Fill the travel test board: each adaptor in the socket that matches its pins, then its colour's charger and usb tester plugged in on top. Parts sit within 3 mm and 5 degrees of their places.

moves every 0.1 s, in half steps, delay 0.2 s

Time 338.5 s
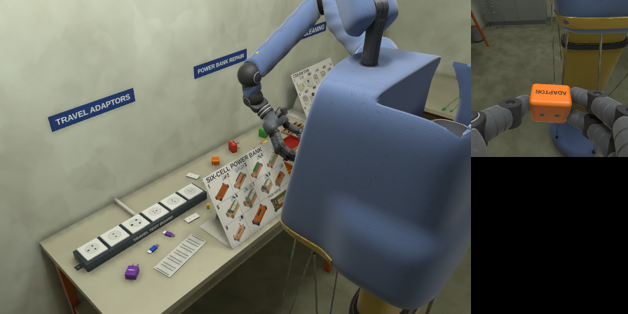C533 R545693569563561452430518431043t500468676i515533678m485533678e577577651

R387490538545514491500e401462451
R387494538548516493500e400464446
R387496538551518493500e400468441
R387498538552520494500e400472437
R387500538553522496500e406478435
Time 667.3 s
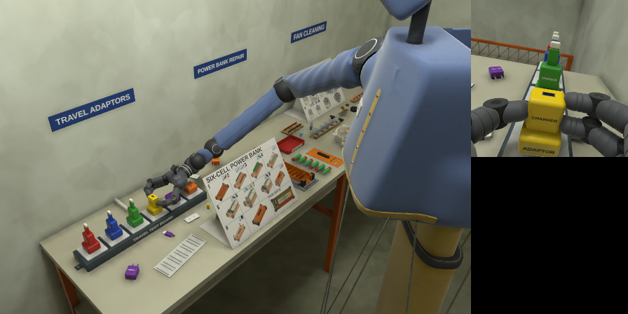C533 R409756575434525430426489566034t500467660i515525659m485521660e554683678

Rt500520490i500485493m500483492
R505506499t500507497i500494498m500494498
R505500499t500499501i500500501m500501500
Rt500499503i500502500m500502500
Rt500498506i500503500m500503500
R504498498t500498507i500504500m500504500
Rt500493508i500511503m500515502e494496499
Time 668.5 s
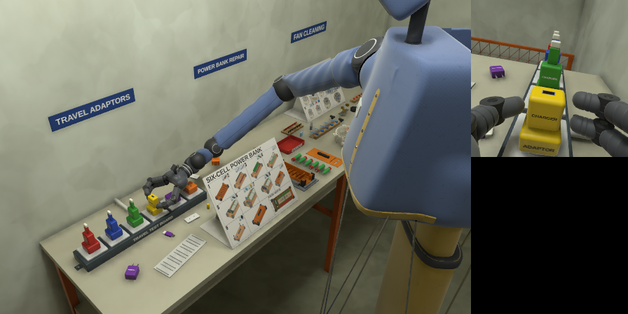C533 R410757575434526429425489566055t500458669i515536663m485536663e554681679

R527454541510496506500
R529454561524492514500
R523464588543484525500e521426547
R515478601559476534500e510418543
R513492605567470539500e507420536
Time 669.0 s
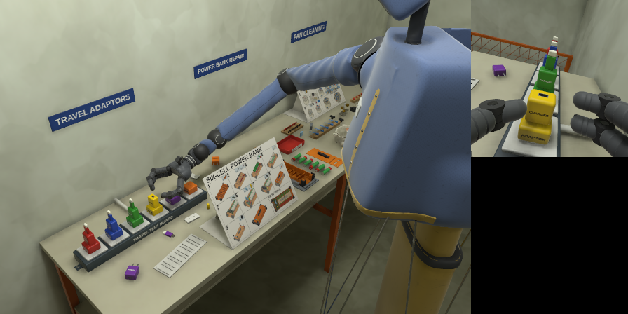C533 R415747588435531431424470558052t500462662i515536663m485536663e561670689

R518496601572466540500
R522498594573460541500
R525496589574456539500
R530498583574452539500
R533498578573448538500e503436515
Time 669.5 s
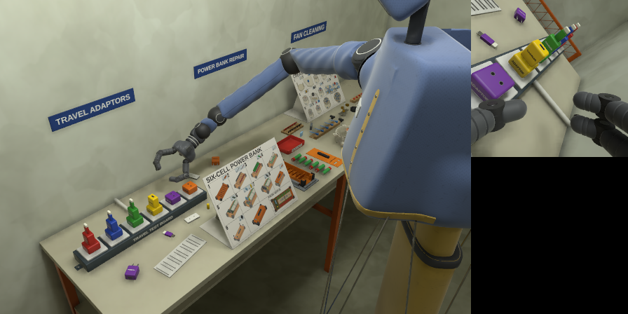C533 R419747612440548436434425506052t500462662i515536663m485536663e564650697

R537500575574442536500
R538500569570440534500
R544502563568436531500
R548500561566432529500
R553500556565428527500
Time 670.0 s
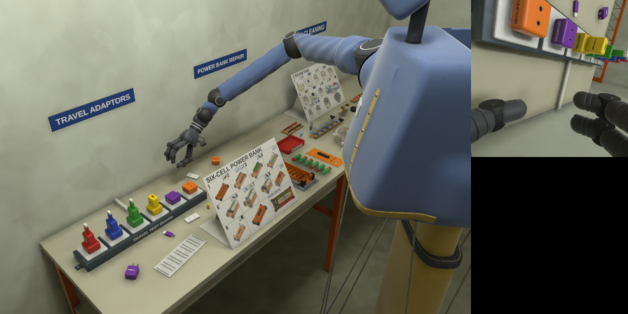C533 R429749635451569447485433428052t500462662i515537663m485536663e567635702

R557500552562426525500e501454505
R560500544559424523500
R563502544558420520500
R568504538555418516500
R570504534552416514500e501470503
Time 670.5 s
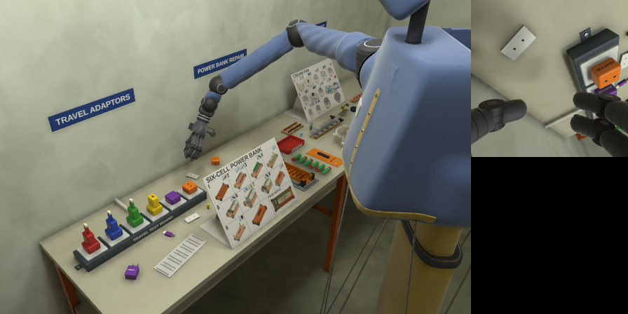C533 R443750648462583459546478414052t500462662i515537663m485536663e570624704

R573504529548414509500e497470501
R578506525545410506500e498474499
R581512520542410504500e498478499
R585516517538410502500e503494502
R586520511535410500500e508506502
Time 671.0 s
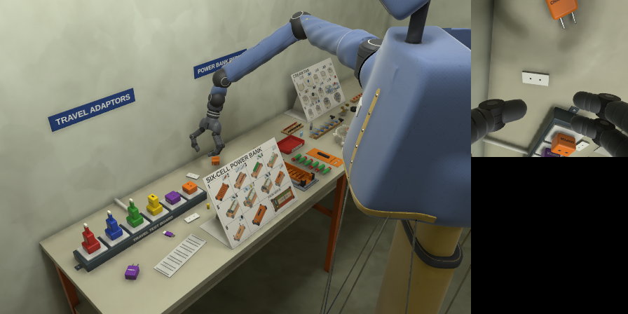C533 R462753658477594475595515471052t500462662i515537663m485536663e573616705

R588526508533412496500
R593534503528412491500
R594538502525418489500
R587544498519428491500
R575548495514442492500
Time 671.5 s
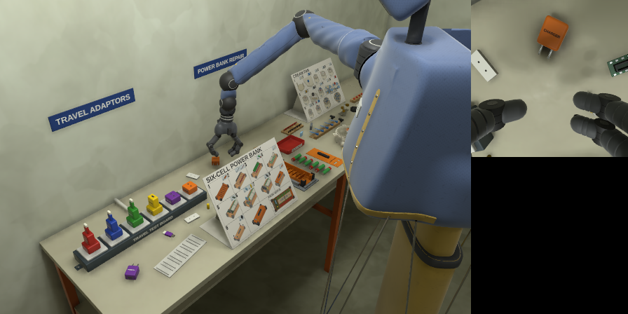C533 R486760663493599492584510552052t500462662i515537663m485536663e576617706

R547544495509464493500e495534497
R521538496505482496500e493540496
R509526496502492497500e497530498
R505512496e497516498
R502504497e498508499
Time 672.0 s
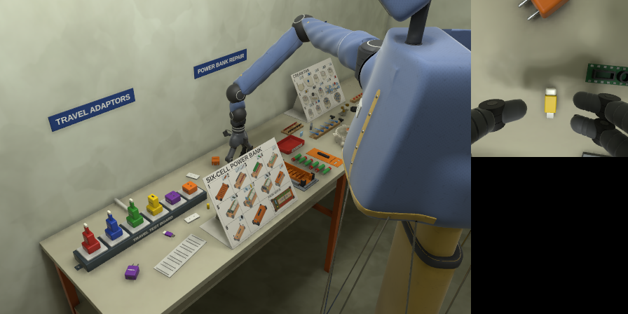C533 R499772663500600500559500581052t500462662i515537663m485536663e575623706

Re500502500
hold
hold
hold
hold
